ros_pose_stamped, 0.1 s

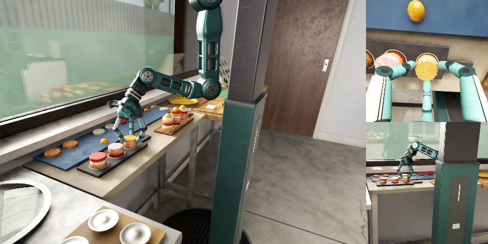R 262 221 51, 0 0 -100, -38 -92 0, 51, tips 0 -36 152, 30 17 152, -27 16 151. Base. Camera -292 851 426, 43 -83 -35, -88 -47 4
pose: {position: {x: 0.2619, y: 0.2206, z: 0.0513}, orientation: {x: -0.981, y: 0.196, z: 0.001, w: 0.001}}
gripper: {position: 0.0511}
thumb: {thumb_x: 0.0000, thumb_y: -0.0360, thumb_z: 0.1521}
index: {index_x: 0.0298, index_y: 0.0172, index_z: 0.1522}
middle: {middle_x: -0.0270, middle_y: 0.0156, middle_z: 0.1512}
base: {forward: 0.0000, left: 0.0000, turn_left: 0.000}

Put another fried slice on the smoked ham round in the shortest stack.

pose: {position: {x: 0.2620, y: 0.2208, z: 0.0538}, orientation: {x: -0.980, y: 0.198, z: 0.000, w: 0.001}}
gripper: {position: 0.0560}
thumb: {thumb_x: 0.0000, thumb_y: -0.0395, thumb_z: 0.1521}
index: {index_x: 0.0333, index_y: 0.0192, index_z: 0.1522}
middle: {middle_x: -0.0315, middle_y: 0.0181, middle_z: 0.1512}
